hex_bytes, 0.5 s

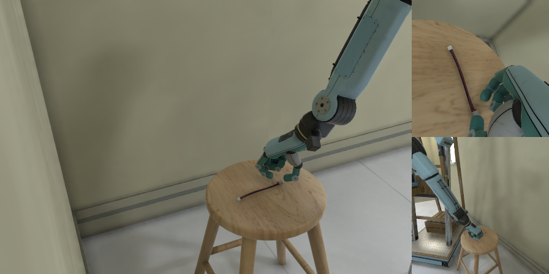R 150 692 944, 0 100 0, -94 0 33, 13, tips 17 27 107, 17 67 108, 6 43 74, -10 40 66, -21 39 59. Camera 1154, -2 51 86, 100 4 0

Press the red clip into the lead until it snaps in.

7F67EE7FD7FD7F50A3DE2800800800800800800800800800800800800800800800
